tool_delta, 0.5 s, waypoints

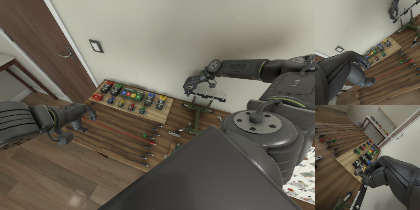R 191 538 488, -2 100 -1, -97 -2 24, 5, tips 13 31 105, 19 49 105, 6 49 105, -8 35 47, -18 35 43. L -236 367 183, 0 100 0, -17 -1 -98, 30, tips 12 -18 105, 20 -60 105, 5 -61 105, -8 -34 55, -18 -33 50. Base. Head -34 54. Camera 1578, 0 81 58, 100 0 0

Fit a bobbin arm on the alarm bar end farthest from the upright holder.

R501500515500500500495t502517493i499491497m499492496r500499501l500500500 L500500500500500500499t500500500m500500500r500500500l501500499 E500500
